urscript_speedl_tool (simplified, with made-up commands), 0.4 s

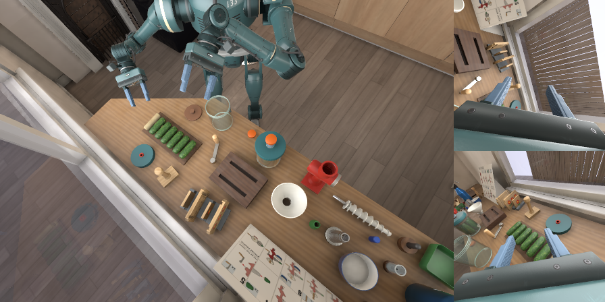R -466 689 499, 25 47 -85, -97 12 -22, 61. L -163 502 380, -36 43 -83, -68 -73 -9, 72. Base. Camera 885, -13 93 34, 99 14 0

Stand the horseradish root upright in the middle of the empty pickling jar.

right: speedl(in_tool([-0.058, 0.036, 0.053, -0.59, -0.25, 0.35]), a=5)
right: rq_move(137)
left: speedl(in_tool([-0.031, 0.008, 0.075, 0.33, -0.05, -0.60]), a=5)
left: rq_move(107)
set_base([0.000, 0.000, 0.000])
